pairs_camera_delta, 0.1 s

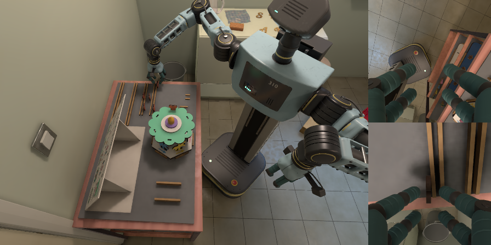R -156 -252 1205, 0 54 84, -99 -10 7, 22, tips 18 -19 131, 19 19 131, -19 19 131, -19 -19 131. L 303 167 638, 0 54 84, -94 28 -18, 33, tips 19 25 131, 19 -25 131, -19 -25 131, -19 25 131. Base. Camera 936, 0 -54 -84

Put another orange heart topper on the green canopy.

R: position x=+0 y=+6 z=+10 rotation rx=+0.0 ry=-0.2 rz=-0.3 grip=+1 thumb thumb_x=+0 thumb_y=-1 thumb_z=+0 index index_x=+0 index_y=+0 index_z=+0 middle middle_x=+0 middle_y=+0 middle_z=+0 ring ring_x=+0 ring_y=-1 ring_z=+0 | L: position x=+0 y=+0 z=+0 grip=+1 thumb thumb_x=+0 thumb_y=+0 thumb_z=+0 index index_x=+0 index_y=+0 index_z=+0 middle middle_x=+0 middle_y=+0 middle_z=+0 ring ring_x=+0 ring_y=-1 ring_z=+0 | base forward=+0 left=+0 turn_left=+0.0
